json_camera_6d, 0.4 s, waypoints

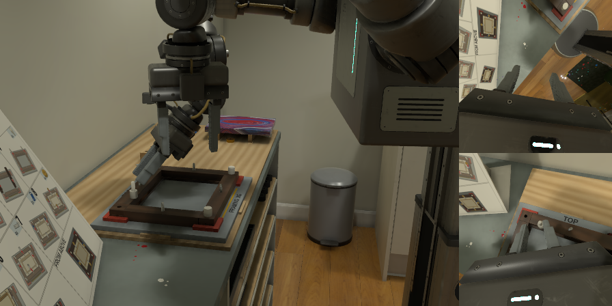R -179 43 1042, -63 78 4, -32 -30 90, 30. L -61 -13 774, -1 95 32, 97 -7 21, 62. Base. Camera 472, 1 -95 -32
{"right": {"position": [-0.179, 0.043, 1.042], "rotation": [-0.709, -0.552, -0.438, -0.320, -0.302, 0.898], "gripper": 0.030}, "left": {"position": [-0.061, -0.013, 0.774], "rotation": [-0.224, -0.314, 0.923, 0.975, -0.066, 0.214], "gripper": 0.062}, "base": [0.000, 0.000, 0.000]}

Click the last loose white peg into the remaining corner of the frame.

{"right": {"position": [-0.190, 0.043, 1.049], "rotation": [-0.661, -0.606, -0.443, -0.320, -0.306, 0.897], "gripper": 0.030}, "left": {"position": [-0.060, -0.012, 0.773], "rotation": [-0.224, -0.314, 0.923, 0.975, -0.066, 0.214], "gripper": 0.062}, "base": [0.000, 0.000, 0.000]}
